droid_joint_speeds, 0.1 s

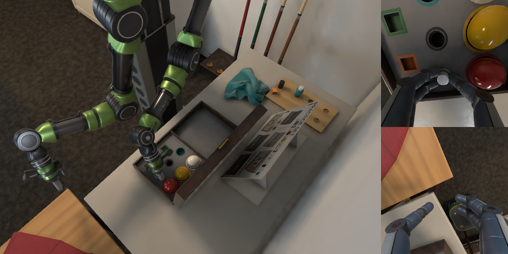R joints 102 9 102 41 -101 110, 62 -671 133, 0 0 -100, -94 34 0, 42, tips 0 -30 145, 12 29 146, -12 29 146. L joints -76 41 39 -37 -63 -106, 290 -387 48, -3 -1 -100, 97 -25 -2, 15, tips 0 16 146, 12 -16 147, -12 -17 147. Torso joints 691. Base. Camera 683 -572 1120, -35 36 -86, 74 67 -3

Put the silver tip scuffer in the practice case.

[0.00, 0.00, 0.00, 0.00, 0.00, 0.00, 0.67, 0.000, 0.000, 0.000, 0.000, 0.000, 0.000, 0.000, 0.000, 0.000, 0.00, 0.00, 0.00, 0.00, 0.00, 0.00, 0.83, 0.000, 0.025, -0.002, 0.000, -0.015, 0.001, 0.000, -0.015, 0.002, 0.000, 0.000, 0.000, 0.00]
